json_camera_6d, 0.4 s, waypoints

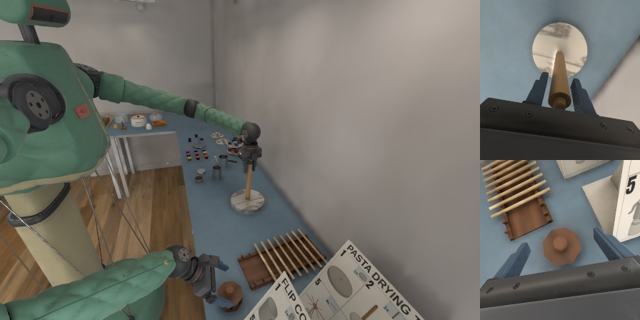R -44 408 700, 68 58 45, 16 48 -86, 110. L 48 50 1113, -3 88 47, 89 -19 41, 40. Base. Camera 789, 3 -88 -48
{"right": {"position": [-0.044, 0.408, 0.700], "rotation": [0.717, -0.659, -0.227, 0.165, 0.476, -0.864], "gripper": 0.110}, "left": {"position": [0.048, 0.050, 1.113], "rotation": [-0.449, -0.435, 0.780, 0.893, -0.192, 0.407], "gripper": 0.040}, "base": [0.000, 0.000, 0.000]}

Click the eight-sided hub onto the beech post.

{"right": {"position": [-0.038, 0.422, 0.712], "rotation": [0.718, -0.658, -0.227, 0.165, 0.477, -0.864], "gripper": 0.110}, "left": {"position": [0.048, 0.050, 1.113], "rotation": [-0.418, -0.443, 0.793, 0.908, -0.176, 0.381], "gripper": 0.000}, "base": [0.000, 0.000, 0.000]}
